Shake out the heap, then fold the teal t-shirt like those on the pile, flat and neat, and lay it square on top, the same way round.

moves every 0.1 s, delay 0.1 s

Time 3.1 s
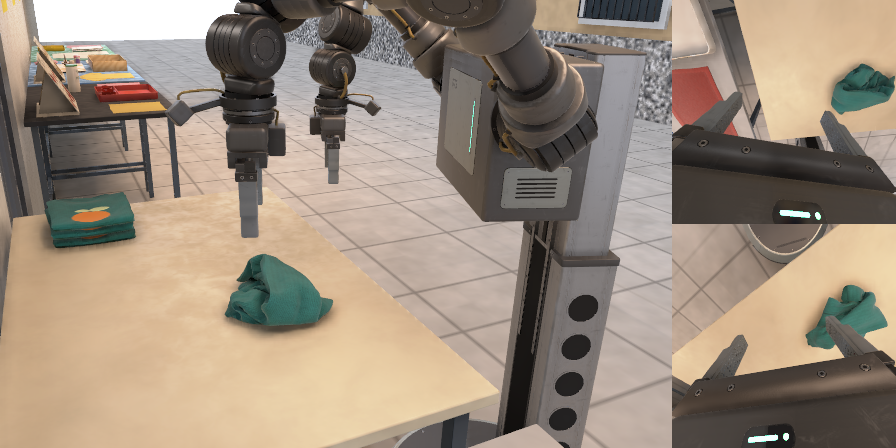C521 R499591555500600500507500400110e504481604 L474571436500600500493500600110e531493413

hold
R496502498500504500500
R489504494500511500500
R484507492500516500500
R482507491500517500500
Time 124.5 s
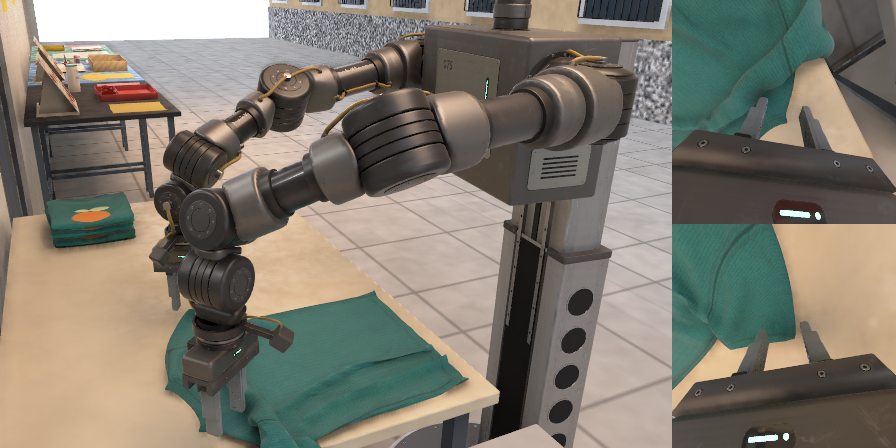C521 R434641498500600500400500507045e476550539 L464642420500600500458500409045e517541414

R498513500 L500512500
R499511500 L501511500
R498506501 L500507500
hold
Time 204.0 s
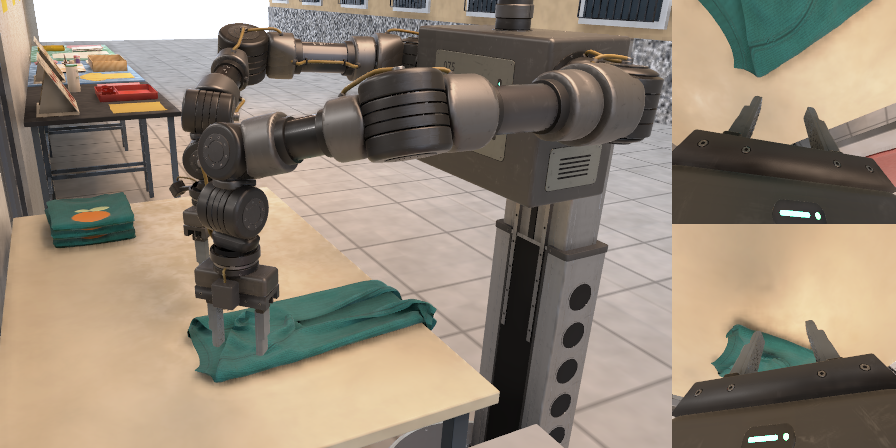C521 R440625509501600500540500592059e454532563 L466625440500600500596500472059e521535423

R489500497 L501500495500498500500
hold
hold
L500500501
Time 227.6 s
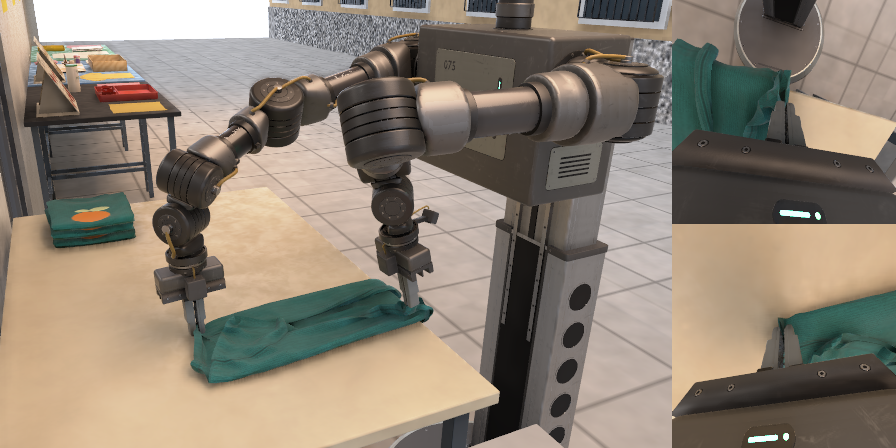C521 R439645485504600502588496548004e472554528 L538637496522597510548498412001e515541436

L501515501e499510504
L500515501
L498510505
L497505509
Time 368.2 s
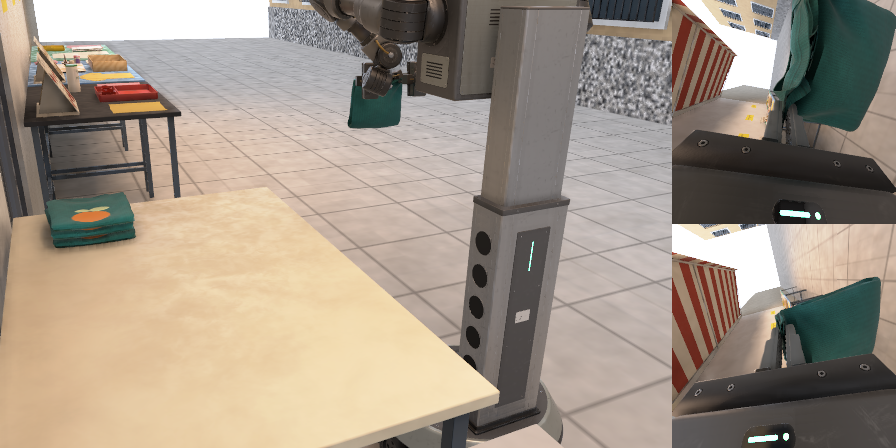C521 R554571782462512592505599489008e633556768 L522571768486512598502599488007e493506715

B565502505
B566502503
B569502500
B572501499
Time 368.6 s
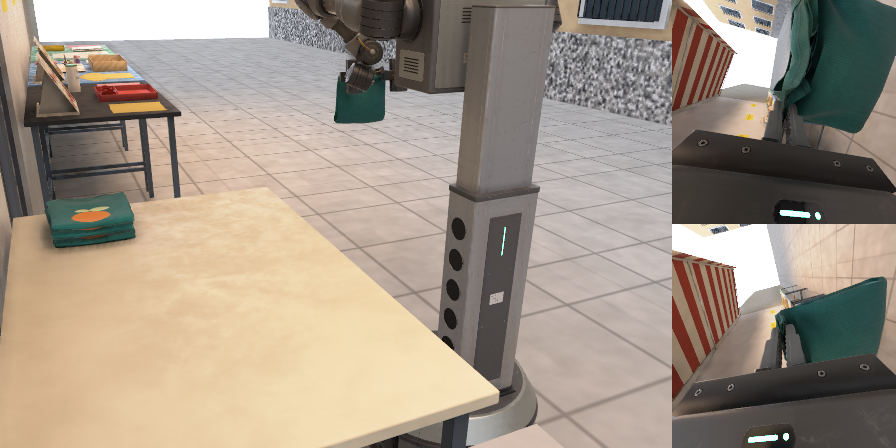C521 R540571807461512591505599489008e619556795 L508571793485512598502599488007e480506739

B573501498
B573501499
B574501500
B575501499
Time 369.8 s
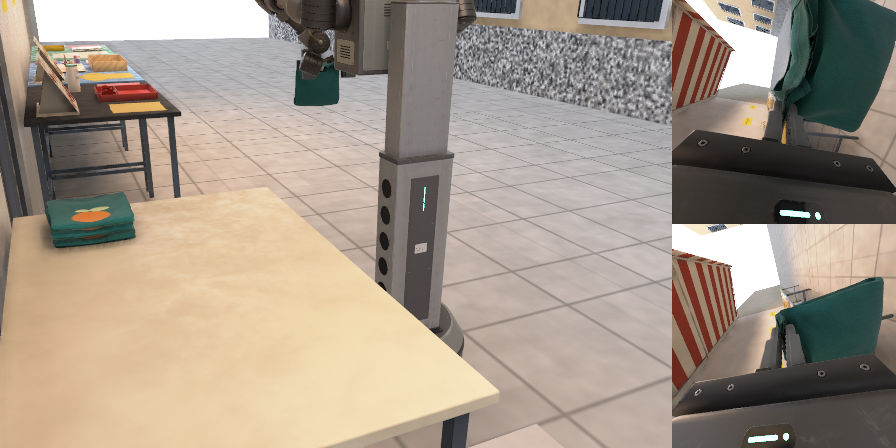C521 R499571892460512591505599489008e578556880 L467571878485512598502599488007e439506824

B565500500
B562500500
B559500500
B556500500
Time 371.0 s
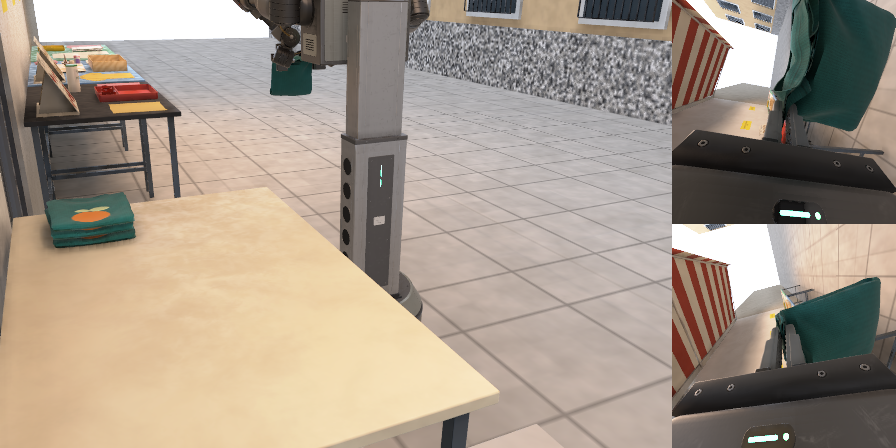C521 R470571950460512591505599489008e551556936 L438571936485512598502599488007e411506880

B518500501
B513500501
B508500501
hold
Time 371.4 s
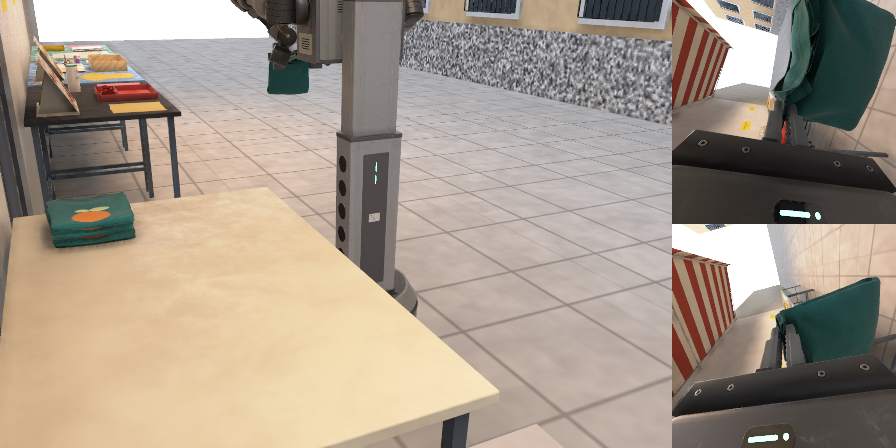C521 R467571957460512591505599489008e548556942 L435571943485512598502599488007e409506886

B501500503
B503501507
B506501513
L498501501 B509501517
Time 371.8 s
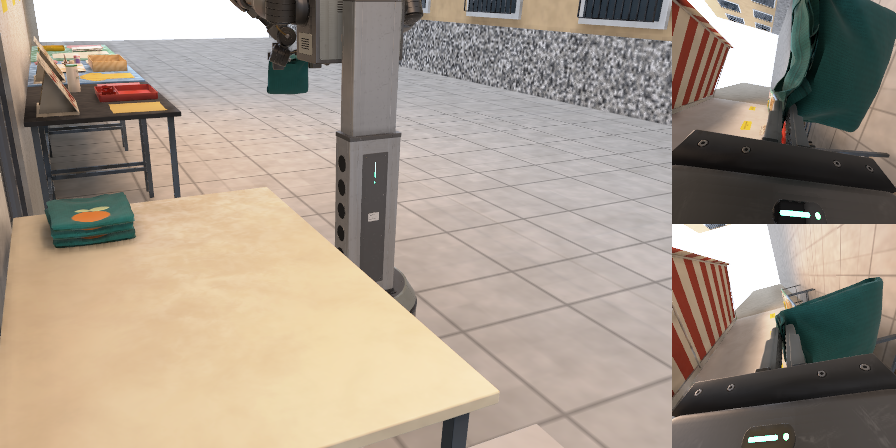C521 R465570957459512590505599489008e545556943 L434570942484512598502599488007e406506885

B511501520
L499500500 B513501524
B515501528
B518501532
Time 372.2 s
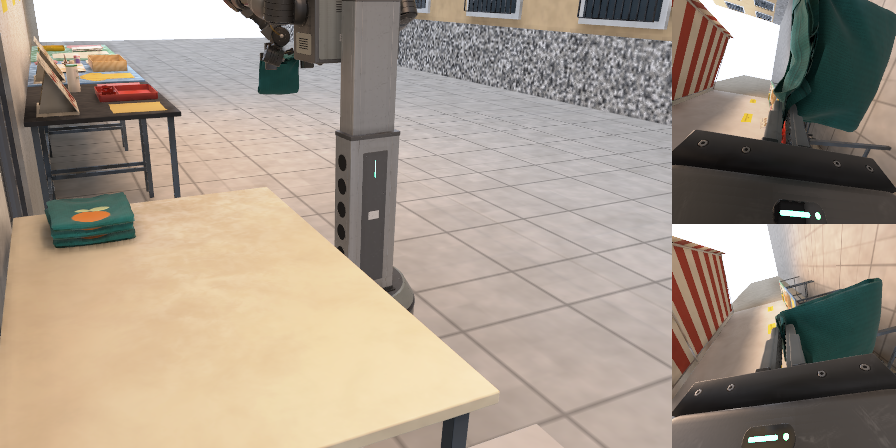C521 R453571957453512587506599489008e533556950 L422571941477512597503599488007e399506881

R499500499 B521501536
B522501540
L498501500 B524501544
B527502549
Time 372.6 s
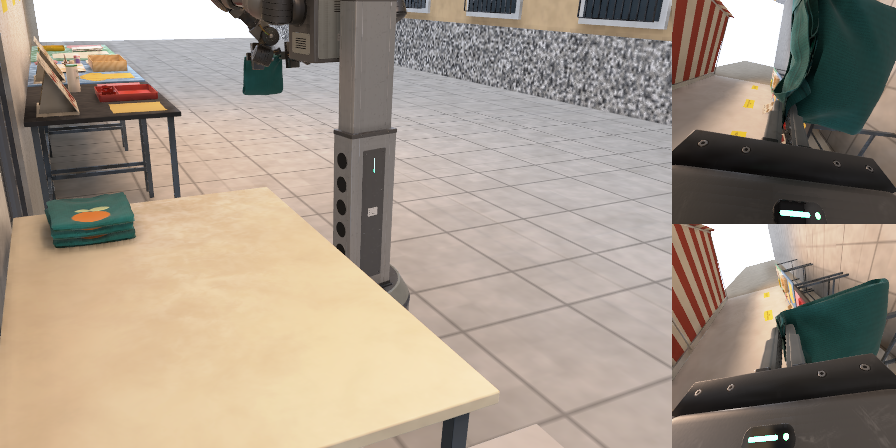C521 R432571957443512581507599490008e511556959 L403571936466512593504599489007e387506874

R499499499 B529502552
B530502555
B532502558
B534502563
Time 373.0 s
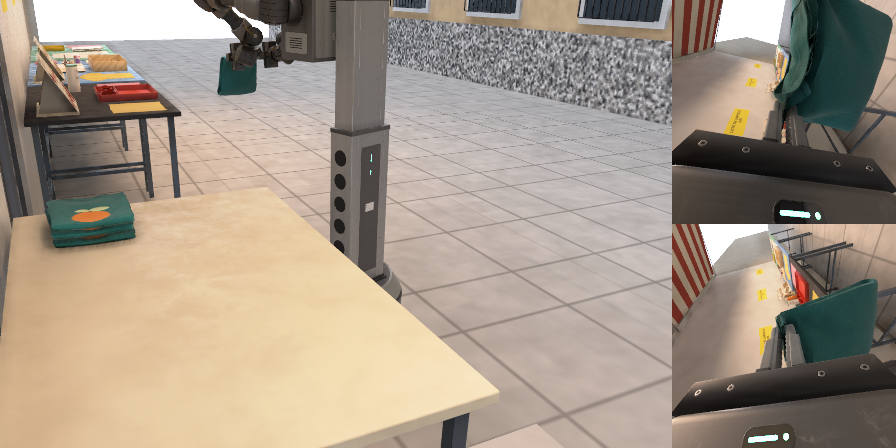C521 R403571951430512571509599491008e479556967 L378571926451512586506599490007e372506862

B536502566
L499500499 B537503569
B538503572
R499500498500499500500 B539503573
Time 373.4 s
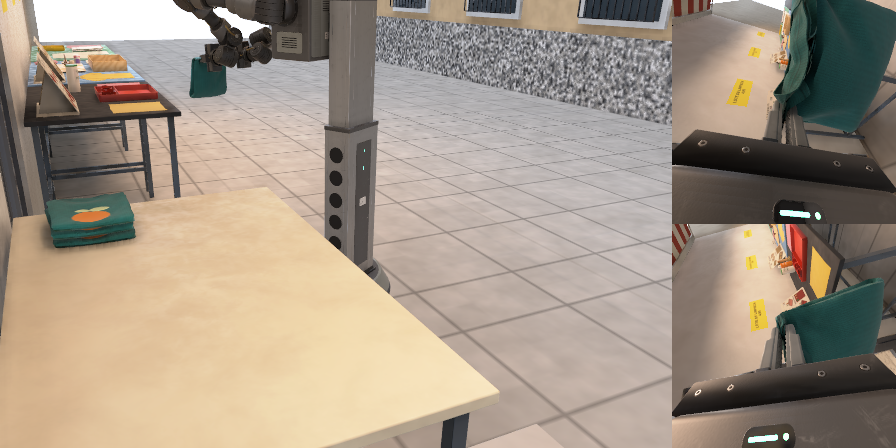C521 R369571938417512555510599493008e440556969 L350571909434512574508599491007e357506844

B541503575
B543504580
B544504581
B544504580
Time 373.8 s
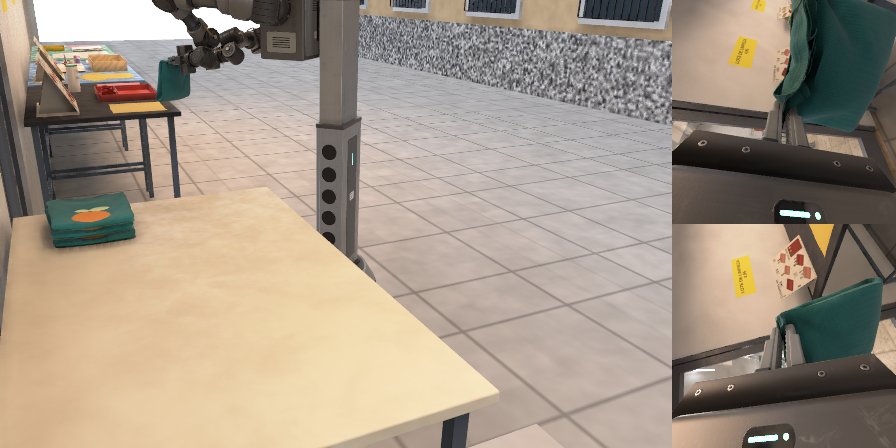C521 R335571915406512533512599496008e396555961 L323571882418512557510599493007e345506820

B545504582
B545504584
B545504584
B546504584
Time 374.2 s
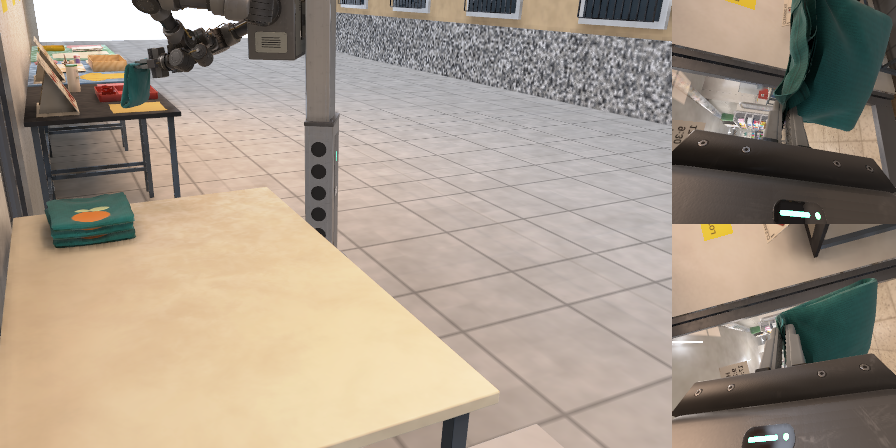C521 R304571881401512508512599499008e351555941 L301571846407512534511599496007e338506792

B546504584
B546504585
B546504585
B547504584
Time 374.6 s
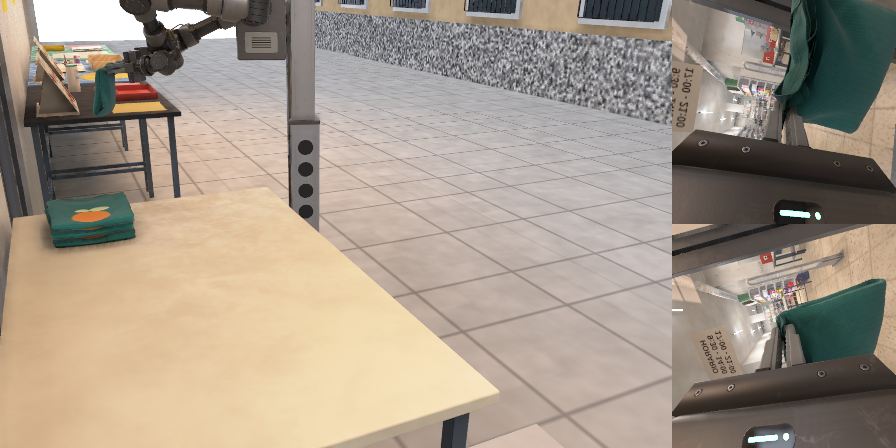C521 R283571839402513482512599502008e313555910 L290571805401512508512599499007e339506762

B546504584
B545504583
B544504581
B545504580
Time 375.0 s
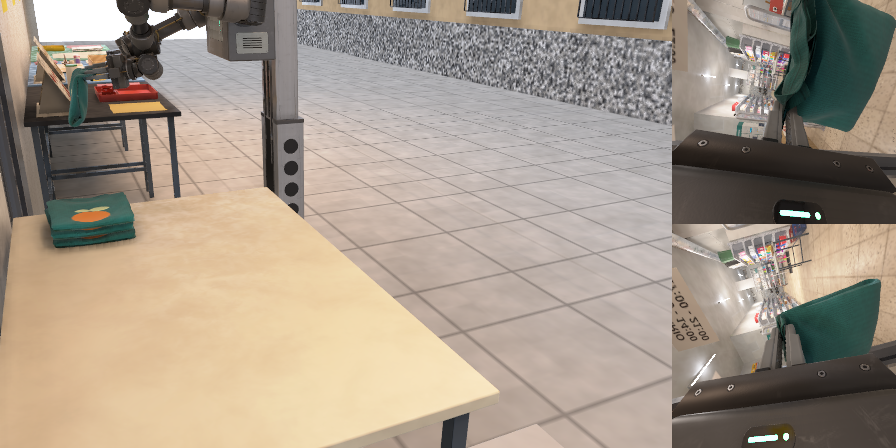C521 R274571794410513457511599506008e284555870 L289571763402512483512599502007e348506735

B544504579
B542504576
B540504573
B540503570
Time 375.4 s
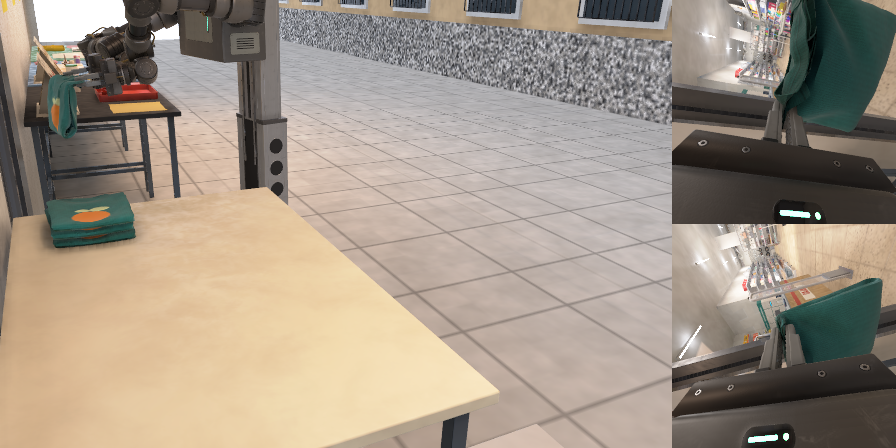C521 R276571750424513436510599508008e267555827 L299571723410512459511599505007e363506711

B538503566
B538503566
B536503564
B534502559
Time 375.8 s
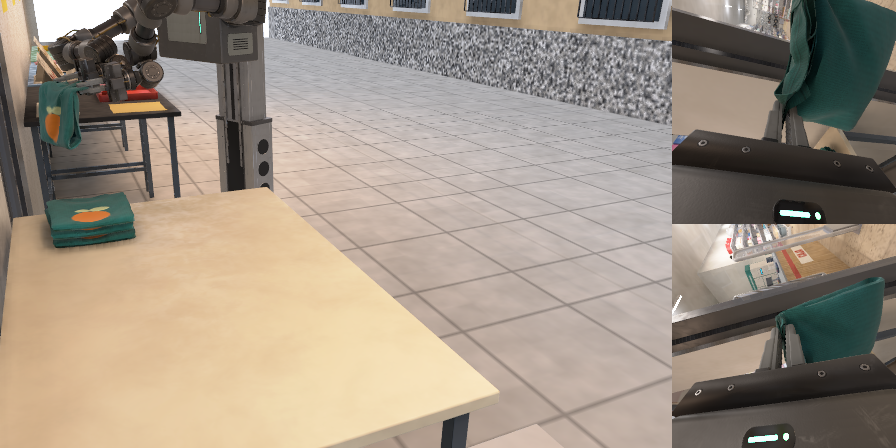C521 R287571713440512421508599510008e262555787 L315571692421512440510599507007e380506694

B532502555
B531502553
R500499502 B529502550
B527501545
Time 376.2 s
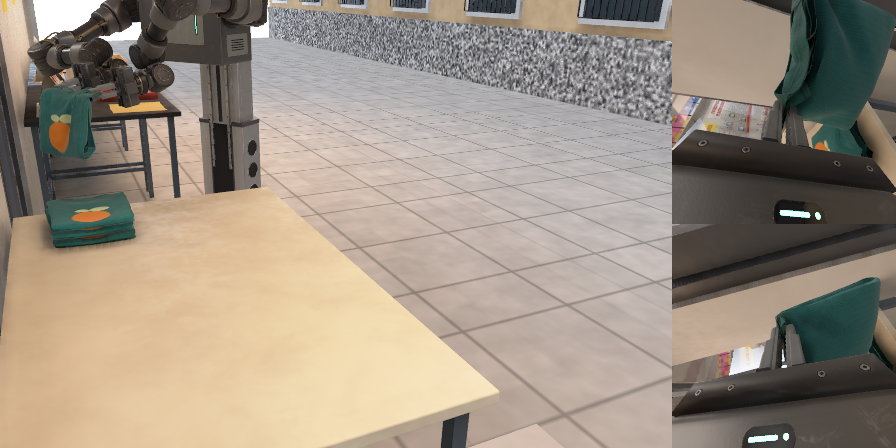C521 R303571685455512412506599511008e264555753 L334571669433512427508599509007e397506683

L500500500 B524501540
B523501538
B520501536
R500499501 L500499501 B518501530
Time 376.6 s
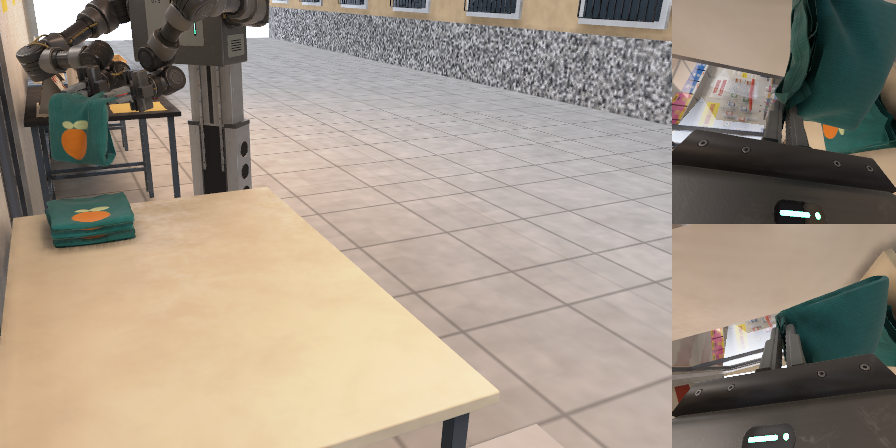C521 R317571665467512406504599512008e269555729 L350571654444512418507599510007e409506677

B516501528
B514501524
B511500519
B509500516
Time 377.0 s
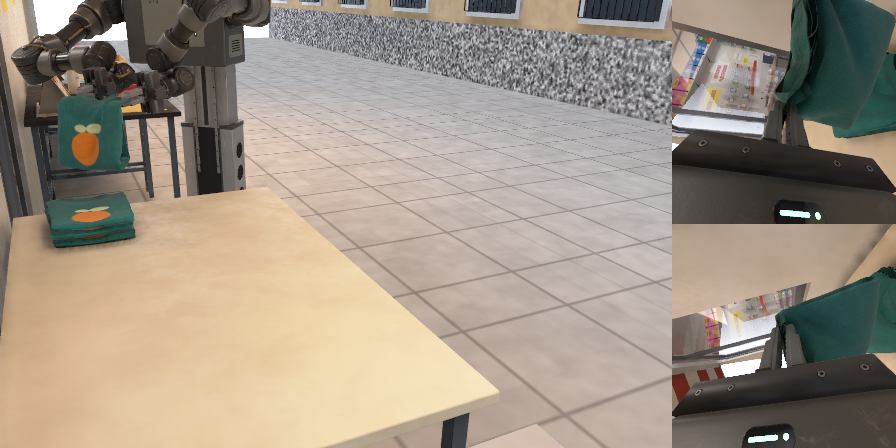C521 R327571654475512404503599512008e273555716 L361571645451512414506599511007e417506673

R499499502500501500500 L499499501 B506500513
L499499501 B504500509
B502500506
hold
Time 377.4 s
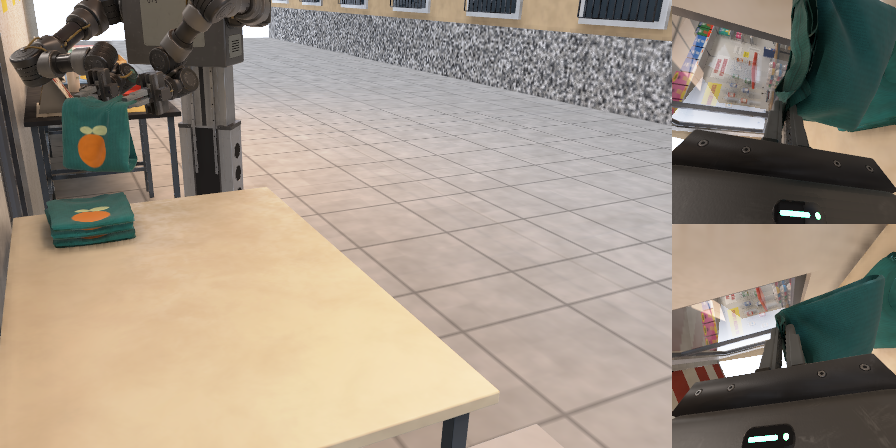C521 R330571651477512403503599512008e275556711 L364571643453512412506599511007e420506673

hold
B500500500
hold
hold
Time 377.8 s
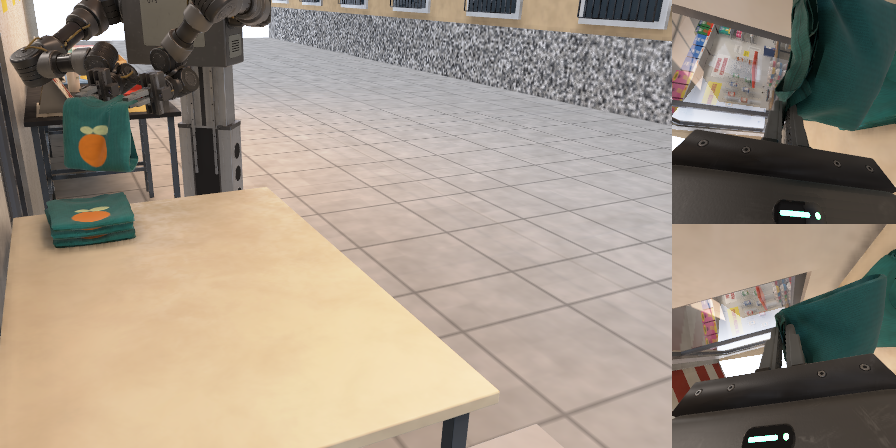C521 R330571651477512403503599512008e275556711 L364570643453512412506599511007e420506673

hold
hold
hold
hold
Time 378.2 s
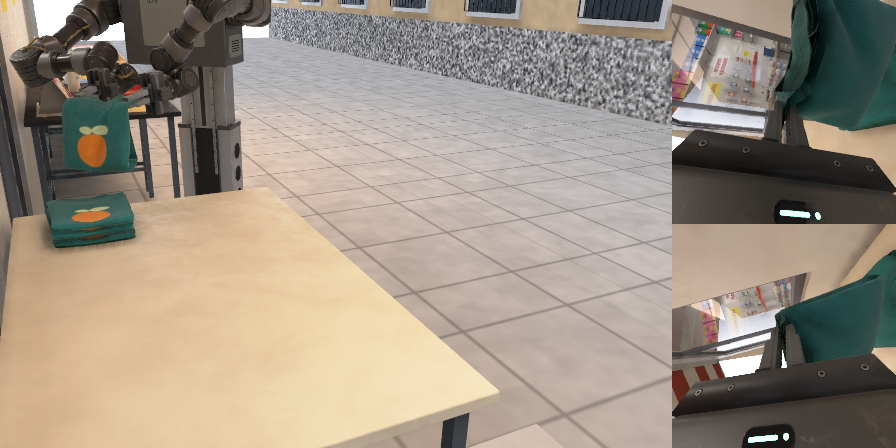C521 R330571651477512403503599512008e275556711 L364571643453512412506599511007e420506673

hold
hold
hold
hold
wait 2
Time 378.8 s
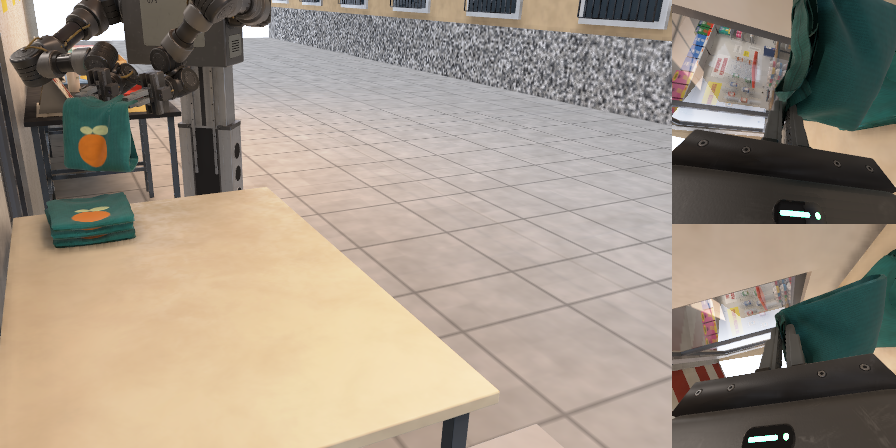C521 R330571651477512403503599512008e275556711 L364571643453512412506599511007e420506673

hold
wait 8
Re498493497
Re494481493
Re493472490
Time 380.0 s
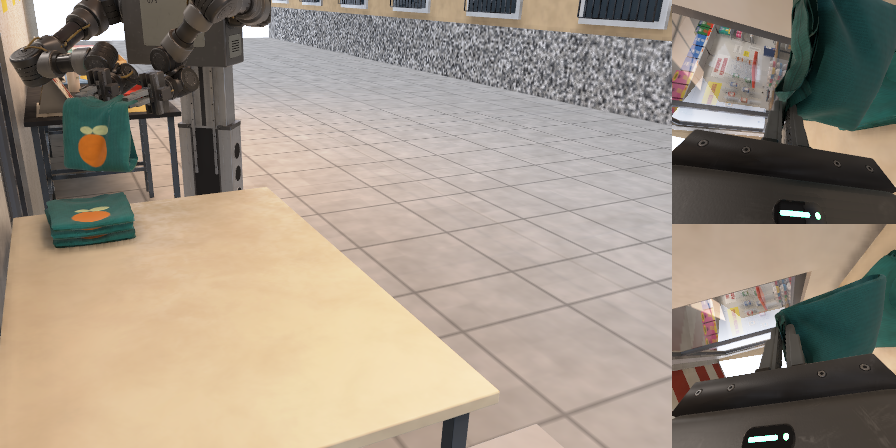C521 R330571651477512403503599512008e274553710 L364571643453512412506599511007e420506673

Re494471490
Re495469491
Re498472490
Re500472491
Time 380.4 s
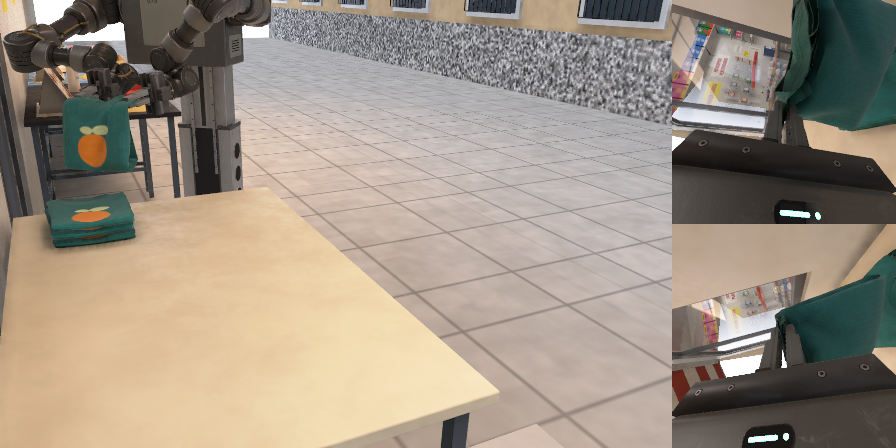C521 R330571651477512403503599512008e272541706 L364571643453512412506599511007e420506673

Re502472492
Re504472492
R500501496500499500500e505475494 L501501498500499500500
R500502489501497500500 L502502493501497500500
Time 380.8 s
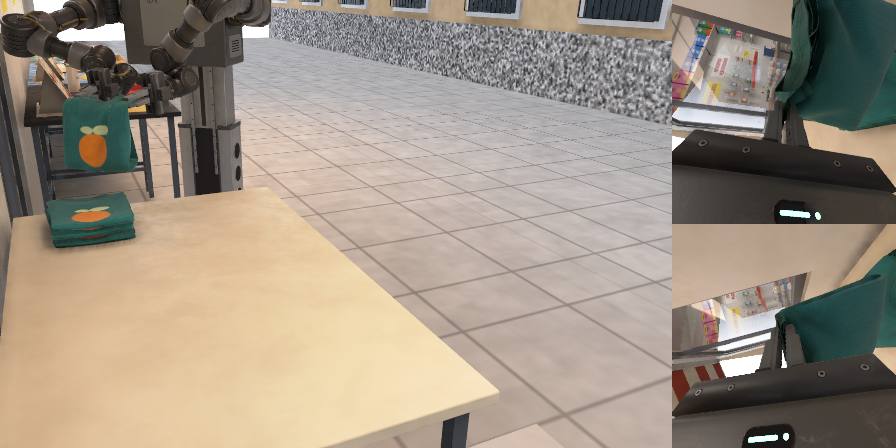C521 R330571651477512403503599512008e274530703 L364571643453512412506599511007e420506673

R500503484501495500500 L502503490501495500500
R500504482501494500500 L502504489501494500500
R501505480501493500500 L503505487501493500500
R502505476501492500500 L503506486501493500500
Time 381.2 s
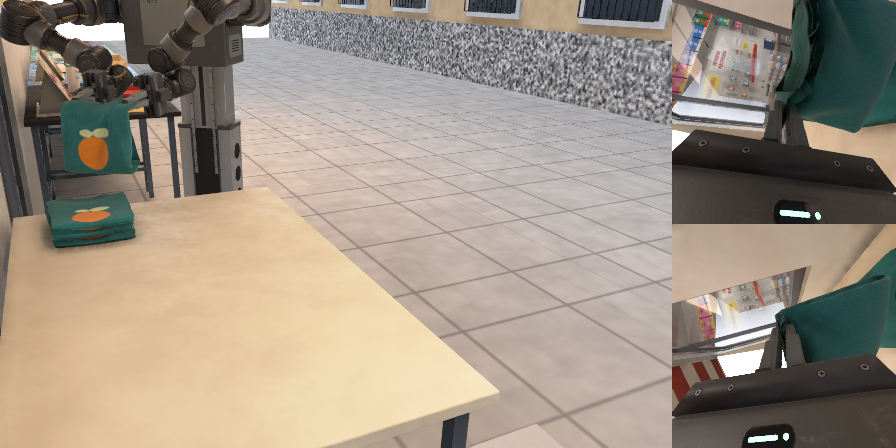C521 R330572644484513402502599513008e276520701 L365572639460513409505599512007e422509672

R503505474502492500500 L503505484501492500500
R502506473502492500500 L503506484502492499500
R501506477502493500500 L503505486502493500500
R500504483502494500500 L501504490501494500500
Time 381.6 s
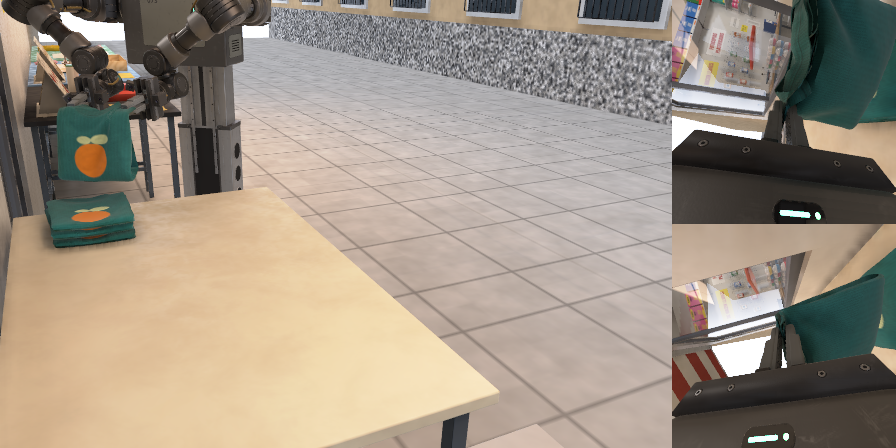C521 R331575634495514401501599514008e290504698 L366574632470515406505599514007e425514671

R501504488502496500500e503494500 L501502493500495500500
R501504489502497500500e479513503 L501502494500496500500
R499503488501496500500e468525504 L500502493500497500500
R498502484500494500500e474526505 L498503490501495500500
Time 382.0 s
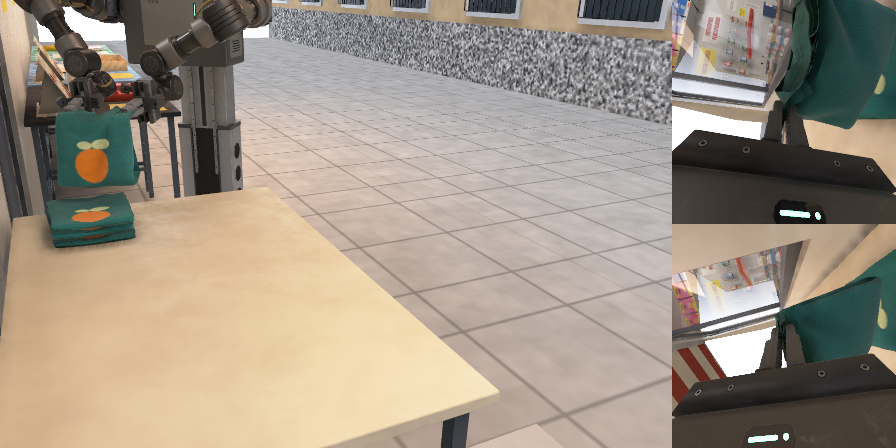C521 R332576628501517401500599517008e285507699 L367576629476515404503599515007e427520671

R500502477499492500500e482523503 L500504486501493500500
R503505472500490500500e484523503 L503507483501491500500
R505506470501490500500e485524505 L504507481501491500500
R503507470501490500500e485527506 L502507481502490500500e499517502
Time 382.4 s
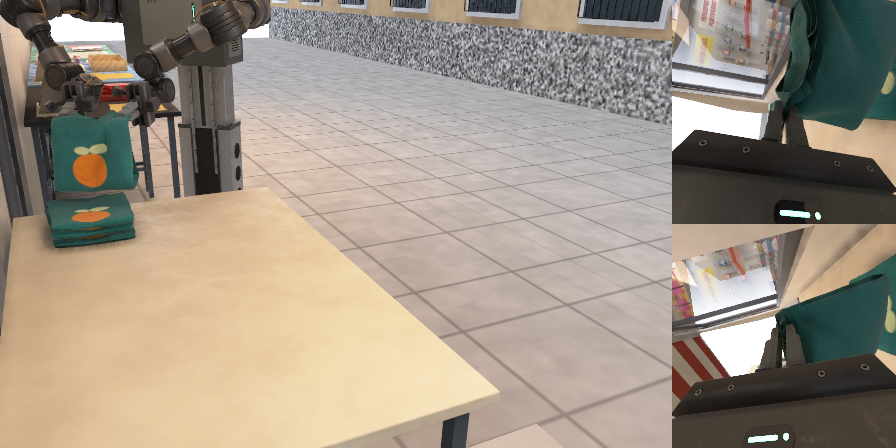C521 R333578618512517402498599517008e278517700 L367578623486516402502599516007e426525672

R501506471501490500500e489527506 L500506482502490500500e496516502
R501506472501491501500e493525505 L501507484501491500500e492513503
R502506473501491501500e499522503 L500506484501492500500
R503506473502491501500e503521501 L501505484501492500500
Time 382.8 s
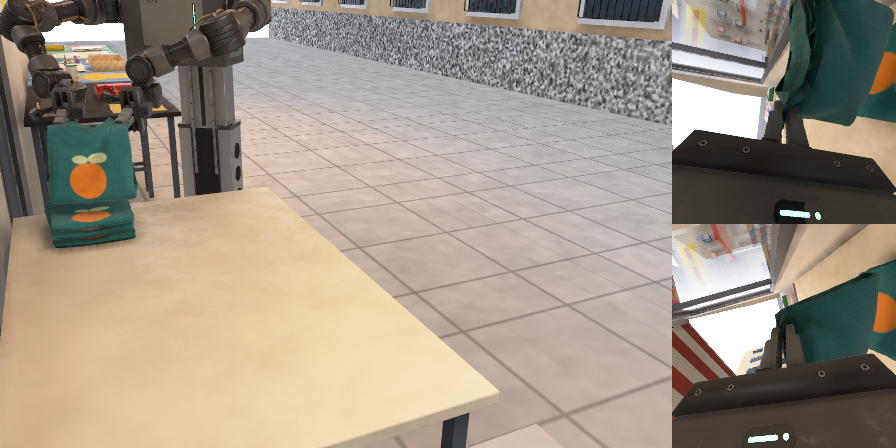C521 R334580606525518405495598518007e275527702 L368581615499518402500598518007e422530673

R503507473502491500500e507521501 L501505483501491500500
R503507473502492500500e512522500 L500506484501491500500
R502506473501492500500e517521500 L500505484501492501500
R502506478501493501500e518519499 L500505487501493501500
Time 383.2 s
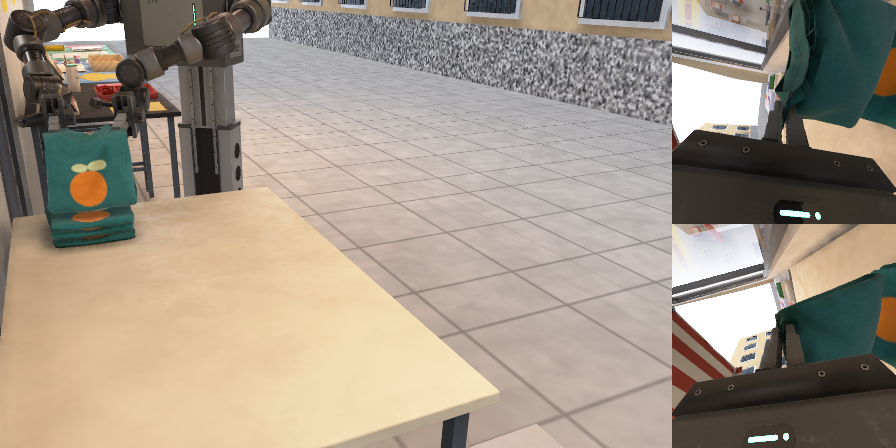C521 R336583595536520409493598519007e280535702 L368583608512520403498598520007e416532674

R501504486501495501500e514511499 L500503491501495500500
R501502493 L501501496
L500499499
L500499500
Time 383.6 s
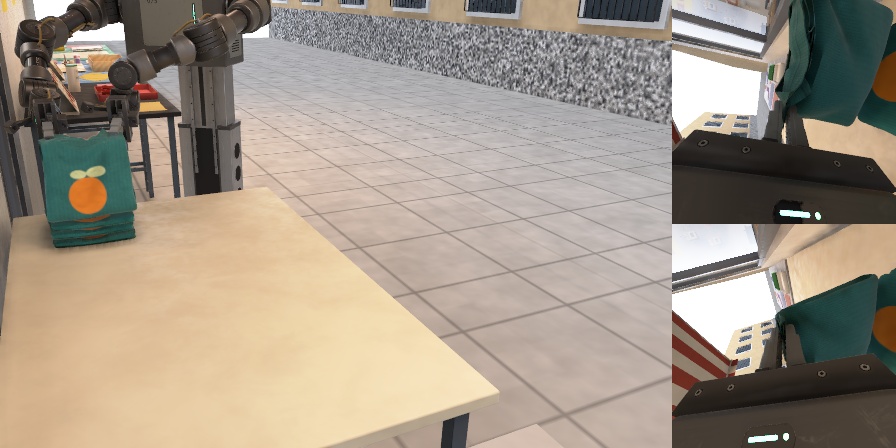C521 R336584590542521412491598519007e285539702 L368584605517521404496598520007e413533675

hold
hold
hold
hold
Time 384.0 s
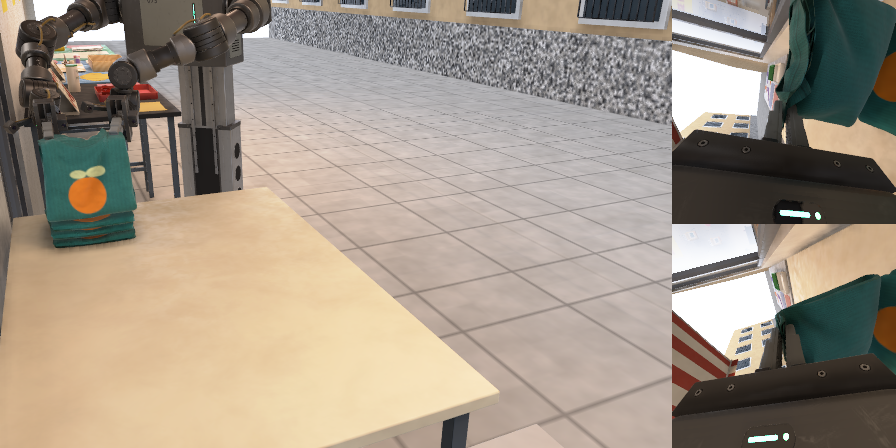C521 R336584590542521412491598519007e284539702 L368584605517521404497598520007e413533675

hold
hold
hold
hold
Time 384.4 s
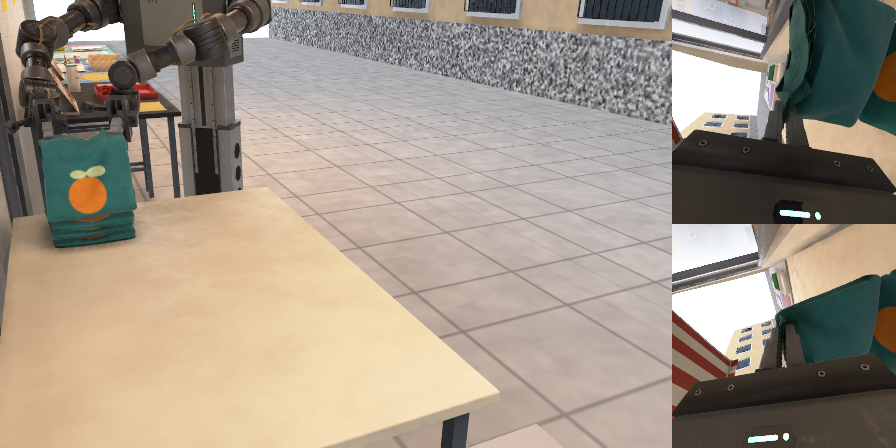C521 R336584590542521412491598519007e284539702 L368584605517521404497598520007e413533675

hold
hold
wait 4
R501500499 L501500499
R503504494 L503504494
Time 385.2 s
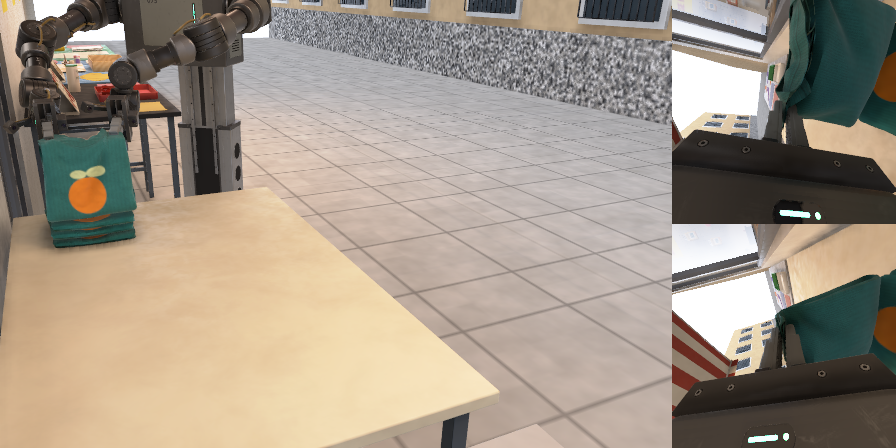C521 R336584590542521412491598519007e285539702 L368584605517521404497598520007e413533675

R505508489 L505508489
R504513490 L504512490501500501500
R502514495501500501500 L502515495502500501500
R498512503502500501500 L499513504503500501500
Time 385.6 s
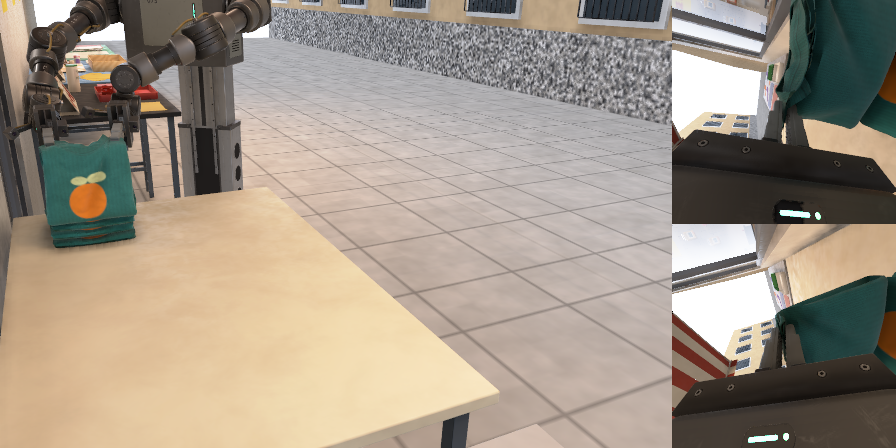C521 R338589586542522412491598520007e293545702 L370589601517522404496598521007e411532675

R495508509 L495508510
R493506513501500501500 L494505513
R494506514502500501500 L493505513501500500500
R494506513 L494508513502500500500
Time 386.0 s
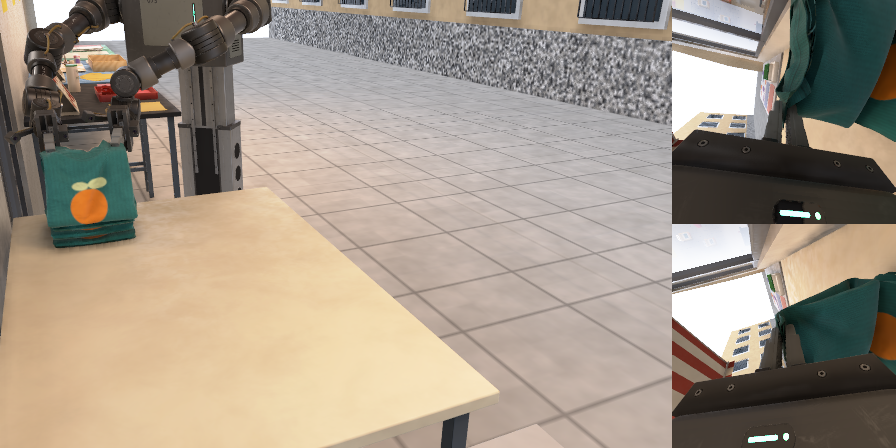C521 R335592591541524412490597522007e287543702 L367592606517524404496597523007e411535676

R494508513502500501500 L494509514503500500500
R493509514502500501500 L494509514503500501500
R493508514503500501500 L493508514
R493509515 L493508514502500501500
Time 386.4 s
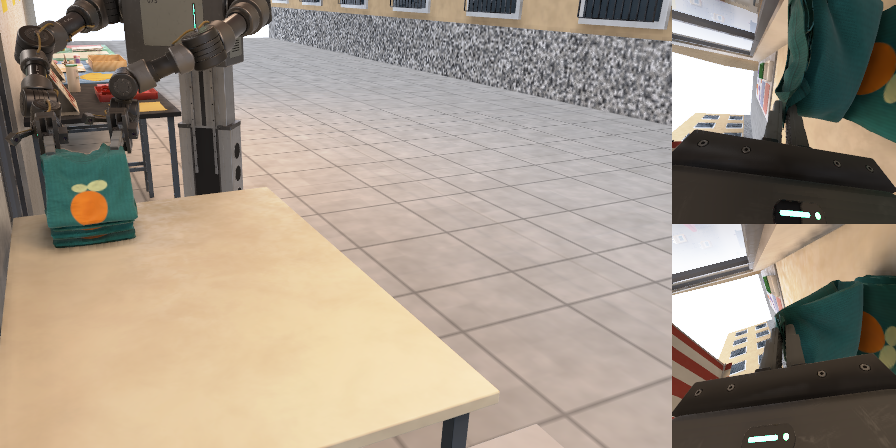C521 R333595596541527413489596525007e280542704 L365595611517527405495596527007e410540678

R493509514502500501500 L493509515503500500500
R494511514502499501500 L494511514
R494511512502500501500e492497502 L494511513502500500500
R495512512502500501500e493498502 L494512512502499501500
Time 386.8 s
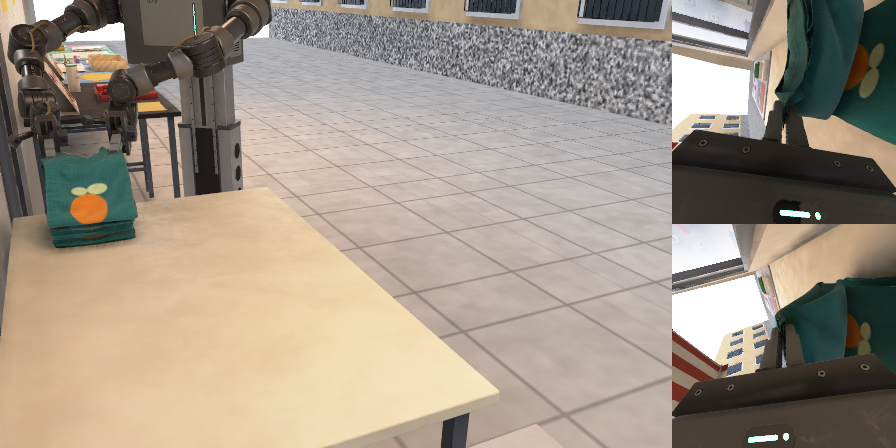C521 R330599601541530414487595527007e275542705 L362599617517530406495595529007e409545679

R495512512502500501500e492500504 L494512512502499501500
R494512512502500501500e489506507 L494512512502500500500
R494511512502500501500e488509508 L494511512502500500500
R494512513502500501500 L494512512502500500500
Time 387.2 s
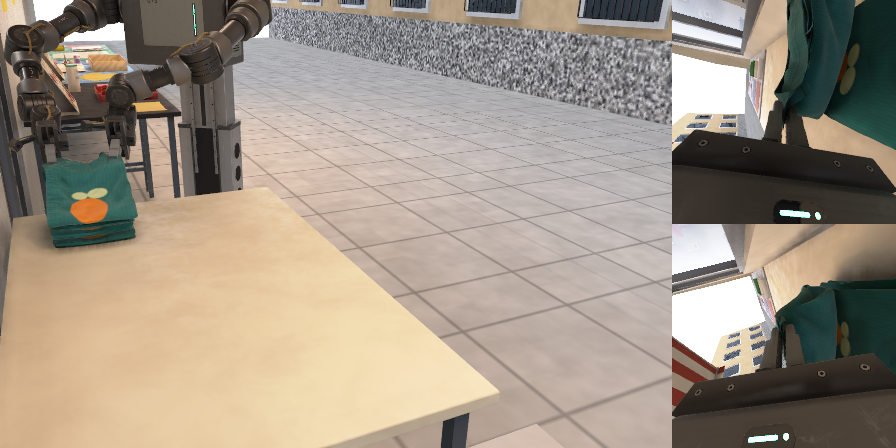C521 R328604606540533414486594530007e271544708 L359604621517533407494595532007e407549682

R494512512502500501500 L495512512502500501500
R495514512 L495514512502500501500e493507506
R495515512502499501500 L495516512502500501500
R495516512 L494516511502500500500
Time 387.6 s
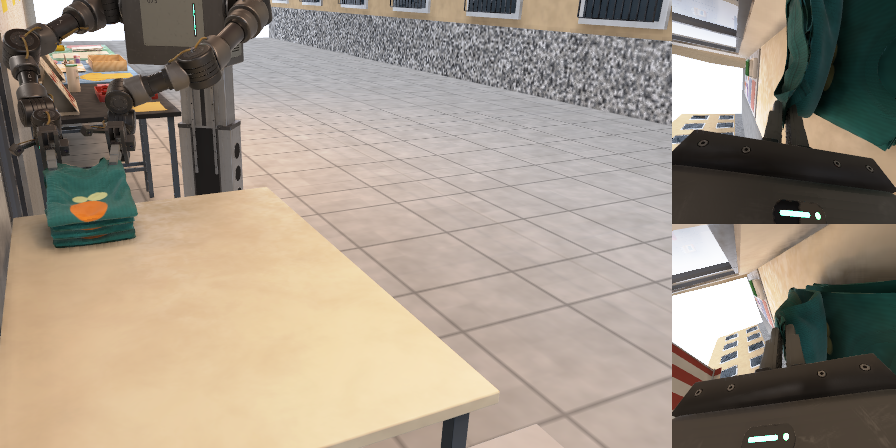C521 R325610611540535415485594532007e268546710 L357610626517535408493594534007e404552684

R495516511502500501500 L495516512502500500500
R495517511 L495516512502500500500
R495515510 L495515511502500501500
R497510507501500501500 L497510507
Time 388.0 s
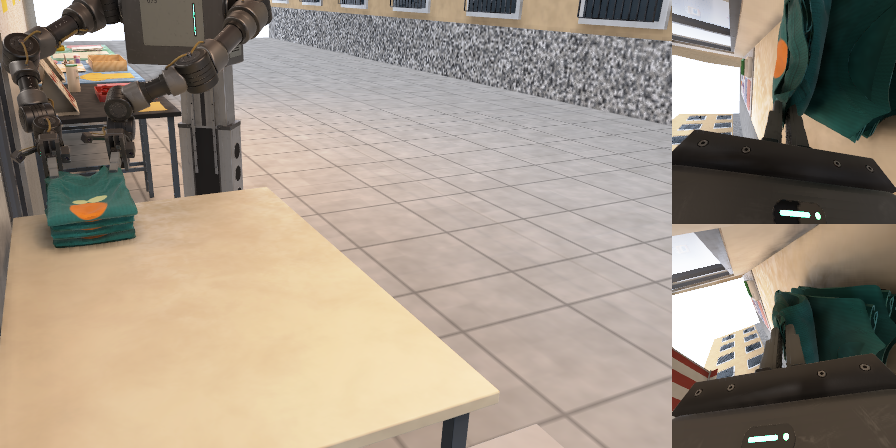C521 R323616615540537416484593533007e267549712 L355616631517537409493593536007e402556687

R498504503
hold
hold
hold
hold
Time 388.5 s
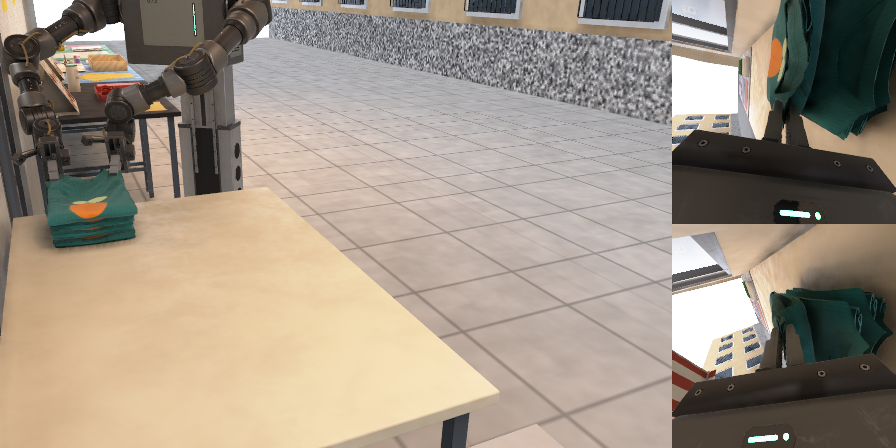C521 R323617616539538416484593534007e266550712 L355617631517537409493593537007e402557687

hold
R499502502 L499502502
R498505504 L498505504
R497507506 L497507505
R497507505 L496507505
